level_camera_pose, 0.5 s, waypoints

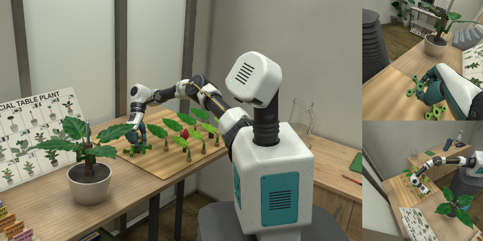R -119 746 1429, 32 93 -19, -52 0 -85, 10, tips 15 28 124, 17 62 126, 7 44 67, -10 40 59, -21 40 54. Base. Camera 823, 2 40 92, 100 -6 0
R470687607532593481448500415010t500500500i500500500m500500500r500500500l500500500 B500500500

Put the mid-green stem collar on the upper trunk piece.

R466650598532593479445500416000t506523492i503476490m500501496r499501498l500501498
